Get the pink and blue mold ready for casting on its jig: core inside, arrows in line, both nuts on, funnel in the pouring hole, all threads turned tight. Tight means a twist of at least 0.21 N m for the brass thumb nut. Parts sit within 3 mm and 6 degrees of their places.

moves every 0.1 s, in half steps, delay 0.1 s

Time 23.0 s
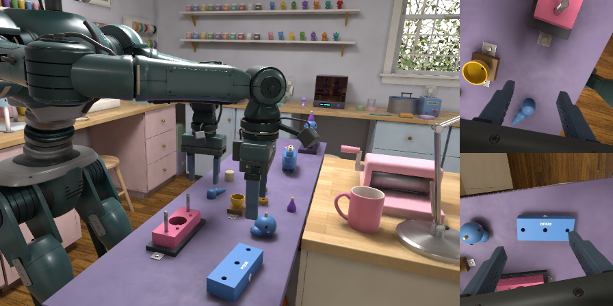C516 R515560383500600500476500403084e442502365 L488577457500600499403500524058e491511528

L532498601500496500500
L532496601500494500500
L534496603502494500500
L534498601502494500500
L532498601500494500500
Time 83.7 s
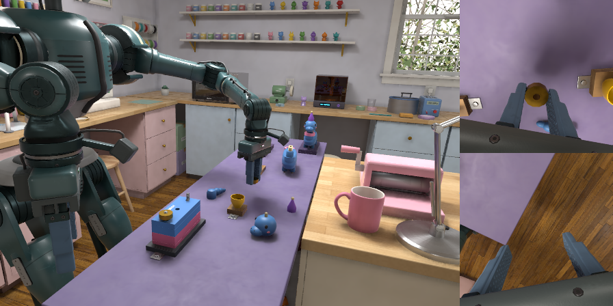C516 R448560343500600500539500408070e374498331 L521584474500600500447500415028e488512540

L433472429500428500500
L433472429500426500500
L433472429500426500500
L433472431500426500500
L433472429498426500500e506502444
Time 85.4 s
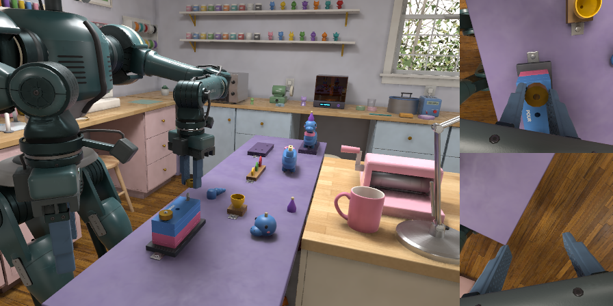C516 R448560343500600500539500408070e374498331 L481571432500600500580500439028e491515505

L496504492
L496506492
L494506492
L494506492
L496506494
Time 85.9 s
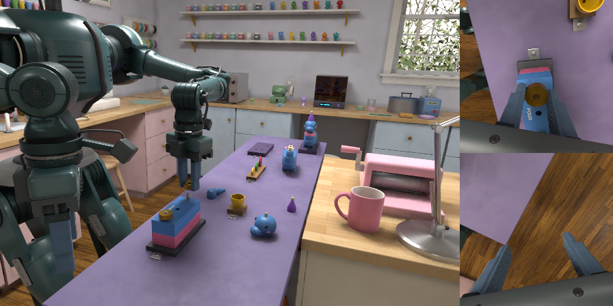C516 R448560343500600500539500408070e374498331 L480572430500600500579500439028e490516503

L498506496
L498506496
L498508498
L500510500
L500510500
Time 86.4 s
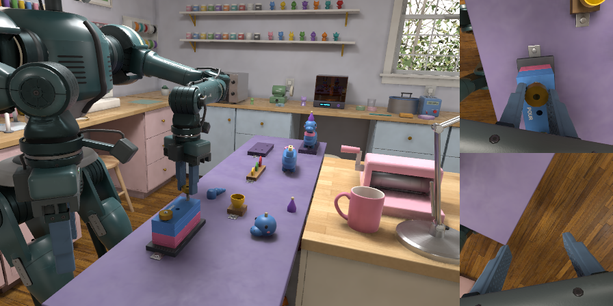C516 R448560343500600500539500408070e374498331 L479574429500600500579500439028e490517502

L500510500
L500510500
L500510500
L500510500
L500508500
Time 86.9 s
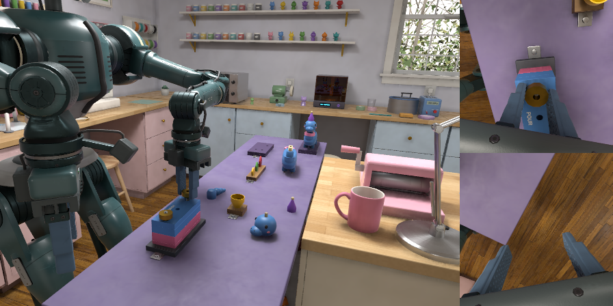C516 R448560343500600500539500408070e374498331 L479577429500600500579500439028e489518502

hold
hold
L500504500500530500500
L500504500500564500500
L500502500500590500500e504482498
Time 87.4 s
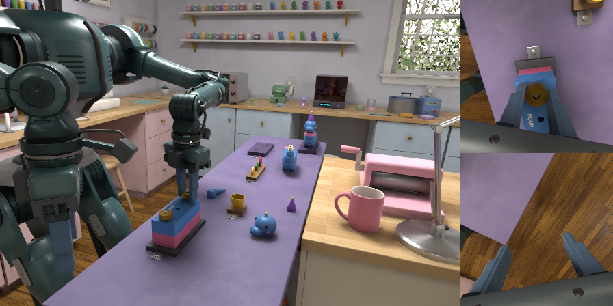C516 R448560343500600500539500408070e374498331 L479578429500600500574500433027e489518502

L500502500500604500500
L502504500500608500500
L502504500502608500500
L502504498502608500500e504484496
L502504498502610500500
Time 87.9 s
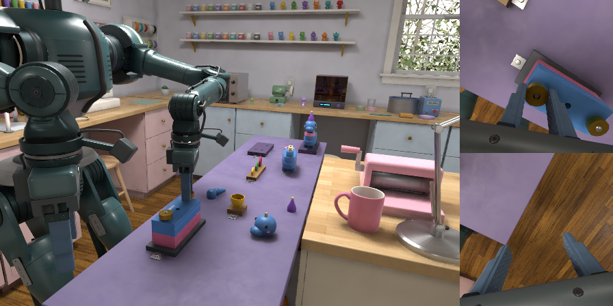C516 R448560343500600500539500408070e374498331 L479578429501600500490500400027e490514502

L502504498502610500500
L502504498502608502500e502486496
L502504496500610502500
L500504496500610500500
L500504496500610500500
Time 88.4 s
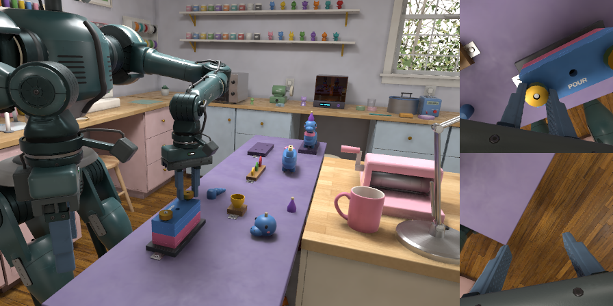C516 R448560343500600500539500408070e374498331 L479578429500600500410500456027e491510501

L500504496500608500500e502484496
L498504496500608500500
L498504496500610502500
L498504496502610502500
L498504496502610500500
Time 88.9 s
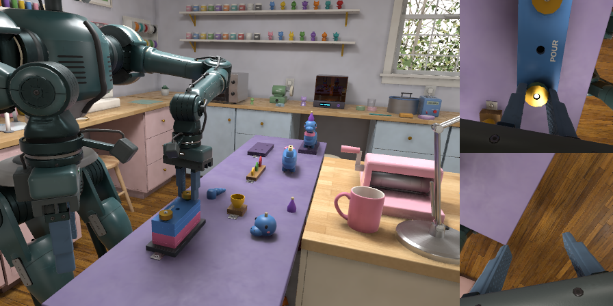C516 R448560343500600500539500408070e374498331 L480578429501600500416500554027e491507501

L496504498500610502500e500490494
L496504498500610502500
L496504498500610502500
L496504498502608502500
L496504500502608502500e500492494
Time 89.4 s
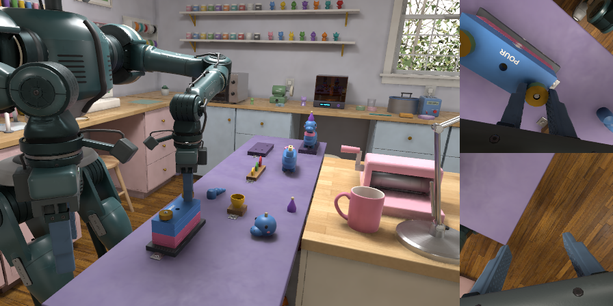C516 R448560343500600500539500408070e374498331 L480578429501600500502500600027e491505500

L496504500502610502500
L496504500502610502500
L496504502502608502500
L496504502502596502500e500492496
L496504502502578500500
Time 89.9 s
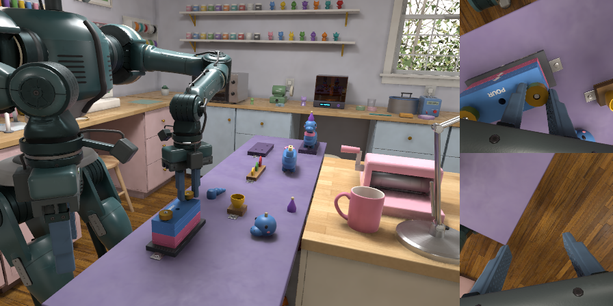C516 R448560343500600500539500408070e374498331 L480578429501600499586500551027e492504500

L498504502502546500500
hold
hold
hold
L498504504502500500511
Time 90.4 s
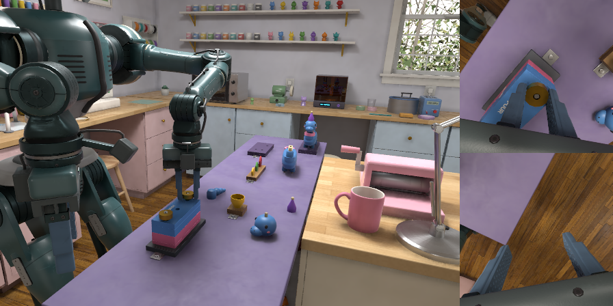C516 R448560343500600500539500408070e374498331 L480578428501600499599499516027e492502499

L498504506502494500500
L498504506502468500500
L500500502500438500500
L500500500500412500500e500502500
L500500500500396500500
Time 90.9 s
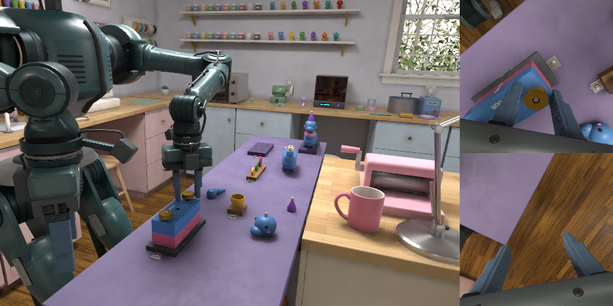C516 R448560343500600500539500408070e374498331 L479578429500600500588500547038e492503500

L500500500500392500500
L500500500500392498500
L500500500500390498500e500504502
L500500498500390500500
L500500500500392500500
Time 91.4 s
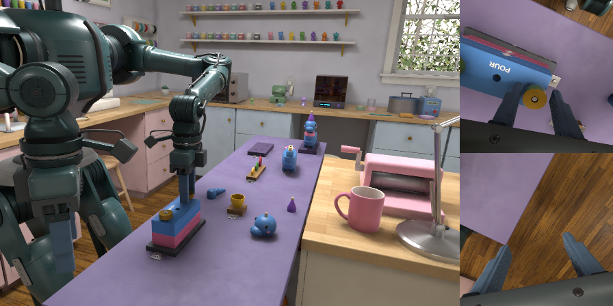C516 R448560343500600500539500408070e374498331 L479578429501600500507500600038e491505500

L500500500500390498500e500504504
L500500500498390498500
L500500498498392500500
L500500500500392500500
L500500500500390500500e500504502
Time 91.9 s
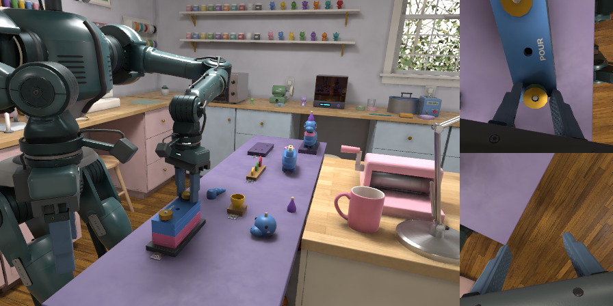C516 R448560343500600500539500408070e374498331 L479578429500600500418500558038e491508501

L500500500500390500500
L500500500500390500500
L500500500500390498500
L500500500500390498500e498510502
L500500500498390500500
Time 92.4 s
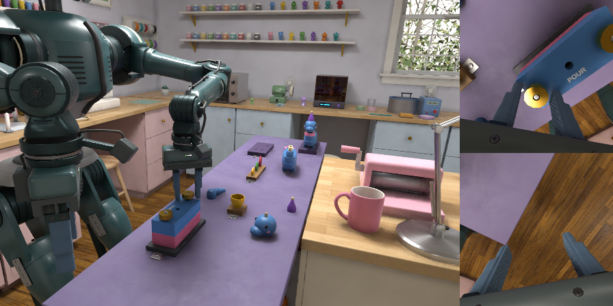C516 R448560343500600500539500408070e374498331 L479578429501600500413501450038e491511501

L500500500498392500500
L500500500500390500500e498512502
L500500498500390500500
L500500500500390500500
L500500500500392500500e498510504
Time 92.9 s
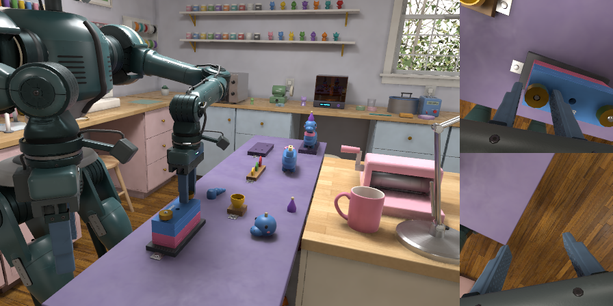C516 R448560343500600500539500408070e374498331 L479578429500600500488500401038e490514502

L500500500498392498500
L498500500500392498500
L500500500500404500500
L500500498498428500483
L500500500500486500500
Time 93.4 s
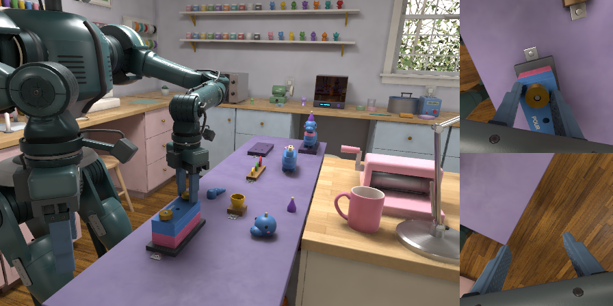C516 R448560343500600500539500408070e374498331 L479578429500600500573500432038e489518503

L500500500500546500500e504486498
L498500502500586500500
L500500502500606500500
L498502502502612500492
L500502502502612500500e504480496
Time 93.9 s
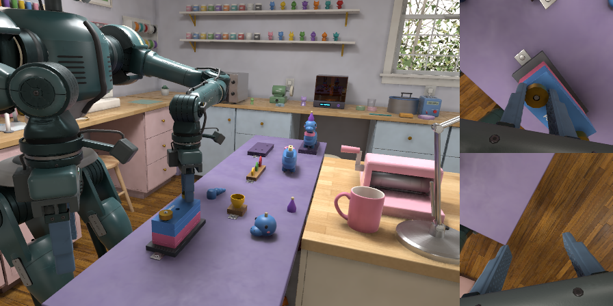C516 R448560343500600500539500408070e374498330 L479578429500600500523499403027e490516503

L500502502502610500500
L500502502502610500500
L500502502502612500500
L498502502502610500500e502484492
L498502502504610500500
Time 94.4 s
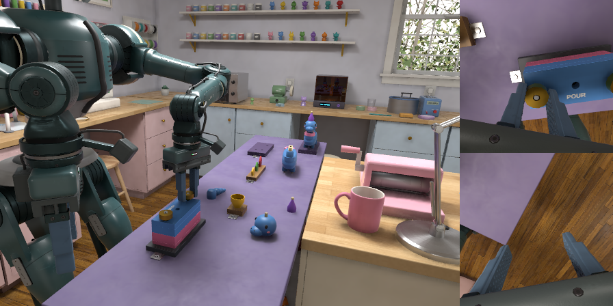C516 R448560343500600500539500408070e374498331 L479578429500600499428500431027e491513502

L498502502502610500500
L498502502502612500500
L498502502502612500500e502486494
L498502502502610500500
L498502502502610500500
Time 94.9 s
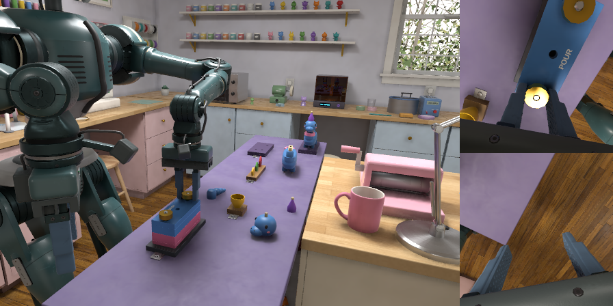C516 R448560343500600500539500408070e374498331 L480578429500600500404500527027e491509501

L498502502502610500500
L498502502502612500500e500488494
L498502502502612500500
L498502502502610500500
L498502502502610502500
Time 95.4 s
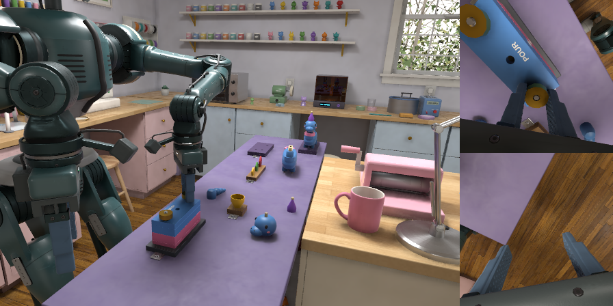C516 R448560343500600500539500408070e374498331 L480578429501600499474501597027e491506501

L496502504502612502500e500490492
L498502504502612500500
L498502504502610500500
L498502504502610500500
L498502504504608500500e500490492
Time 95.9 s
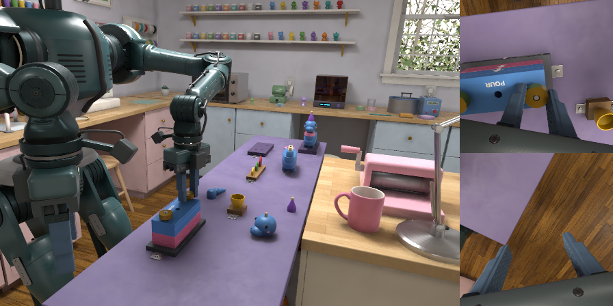C516 R448560343500600500539500408070e374498331 L480578429500600499570501572027e492504500

L498502504504596500500
L498502504502580500500
L498502504502548500500
hold
hold
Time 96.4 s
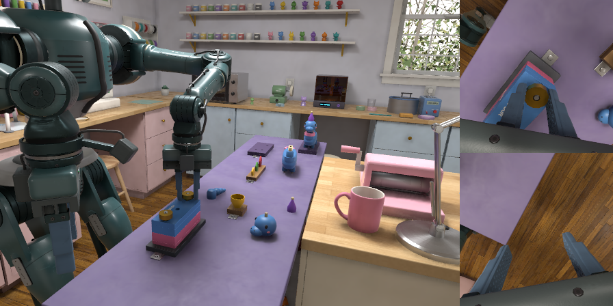C516 R448560343500600500539500408070e374498331 L479578429500600500599500511027e492503499

hold
L500500500500500500500
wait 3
L500502502502466500511
L498502504500432500500
L498500502500410498500
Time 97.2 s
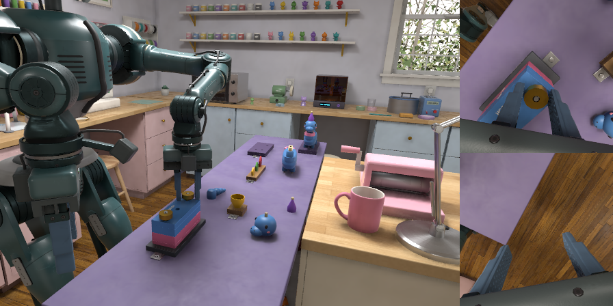C516 R448560343500600500539500408070e374498331 L479579429500600500596500528037e491503499

L500500502500396498500e500502500
L500500500500390500500
L500500500498390500500
L500500500500390498500
L500500500500388500500e500502502
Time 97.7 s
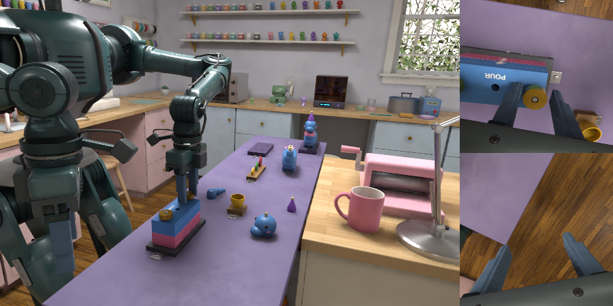C516 R448560343500600500539500408070e374498331 L479579429500600500531500595038e492505500

L500500498500388500500
L500500500500390498500
L500500500500390498500
L500500500498390500500
L500500500498390500500e498510500
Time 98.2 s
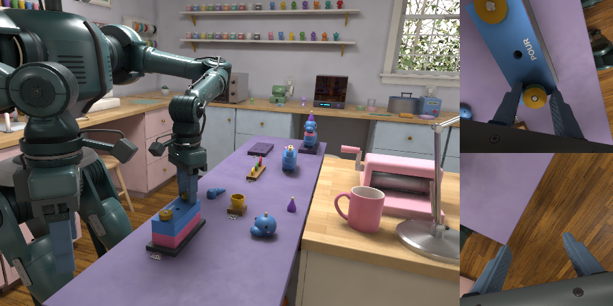C516 R448560343500600500539500408070e374498331 L479578429501600500433500575038e491508501

L500500500500390500500
L500500498500388500500
L500502500500388500500e498512500
L500500500500390498500
L500500500500390498500
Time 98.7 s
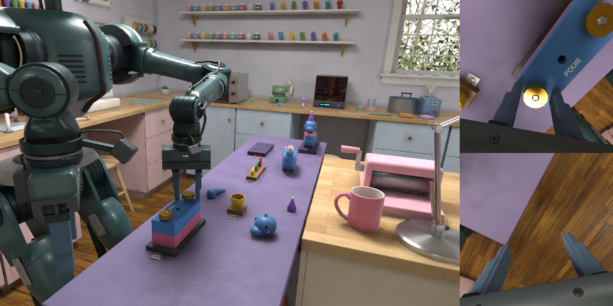C516 R448560343500600500539500408070e374498331 L479579429500600500402500481038e491511501

L500500500498390500500e498512500
L502500500498390500500
L500498500498390500500
L498500500500388500500e498510502
L500500500500388500500
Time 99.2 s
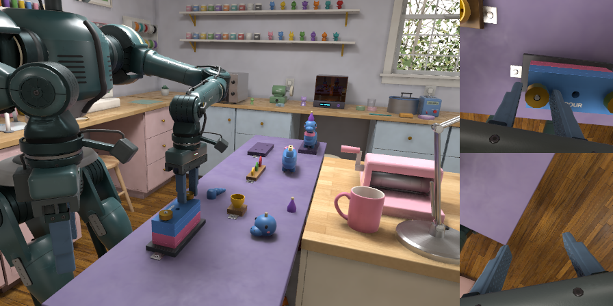C516 R448560343500600500539500408070e374498331 L479579429500600500477500403038e490515502

L500500498500390500500
L500500500500390500500
L500500500500392498500e496514502
L500500500500404498500
L500500498498426500483
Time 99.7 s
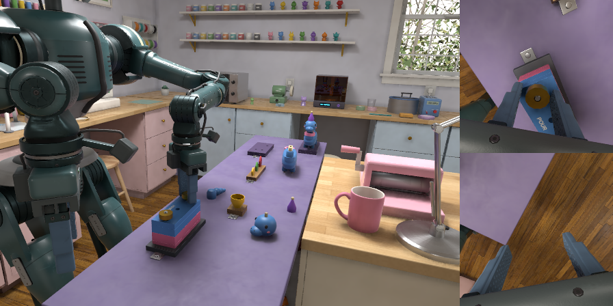C516 R448560343500600500539500408070e374498331 L479579429501600501563500422038e489519503

L500500500498486500500
L500500502500548500500
L500500500502586500500e506480496
L498500500502604500500
L498500502500610500500
